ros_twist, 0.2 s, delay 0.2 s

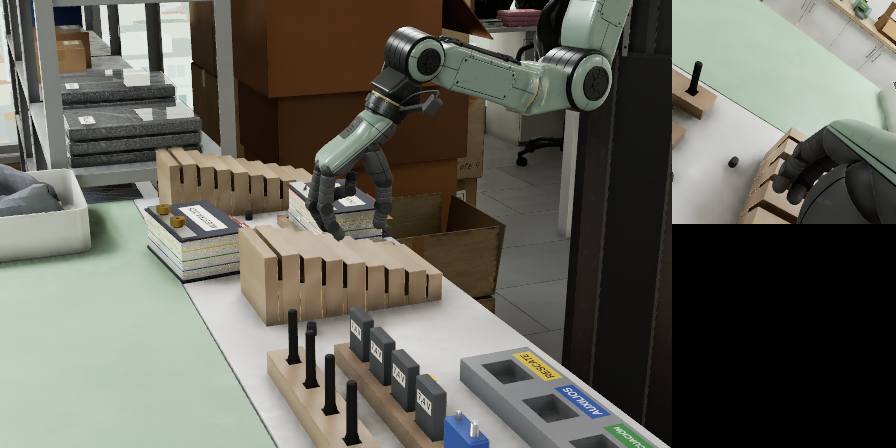R 582 -277 143, -8 11 -99, 67 -73 -13, 46, tips 19 23 149, 30 89 150, 9 88 150, -13 49 80. Base. Camera 1785 358 583, -83 -46 -31, -48 87 -1

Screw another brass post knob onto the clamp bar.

twist: {linear: {x: 0.089, y: 0.088, z: -0.018}, angular: {x: 0.00, y: -0.06, z: 0.69}}
gripper: {position: 0.047}
thumb: {thumb_x: 0.000, thumb_y: 0.000, thumb_z: 0.000}
index: {index_x: 0.000, index_y: 0.000, index_z: 0.000}
middle: {middle_x: 0.000, middle_y: 0.000, middle_z: 0.000}
ring: {ring_x: 0.000, ring_y: 0.000, ring_z: 0.000}
cmd_vel: {linear: {x: 0.000, y: 0.000}, angular: {z: 0.00}}
